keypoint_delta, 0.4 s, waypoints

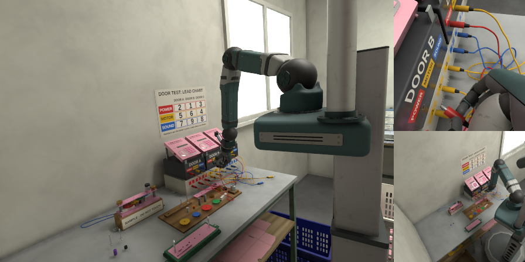R 65 418 1132, -72 69 12, 65 59 48, 0, tips 19 35 106, 19 56 108, 7 45 62. Camera 527, -2 18 98, 99 10 0

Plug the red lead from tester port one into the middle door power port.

R498502502497497498503503502t501509496i502491495m500500500
